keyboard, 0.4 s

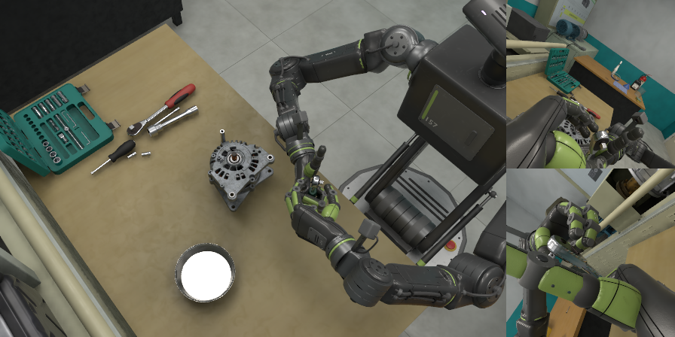R 174 943 413, 79 5 -61, -61 10 -79, 21, tips 123 5 33, 21 42 63, 5 40 63, -9 39 59, -27 43 69. L 117 865 422, 16 35 92, 98 1 -18, 32, tips 15 -23 124, 23 -70 125, 6 -71 125, -10 -40 65, -22 -40 58. Camera 1968, -1 88 47, 100 1 0

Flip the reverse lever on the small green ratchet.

R> middle 0 0 1 ring -2 -3 1 L> a8 r25 s46 x1 little 0 1 1
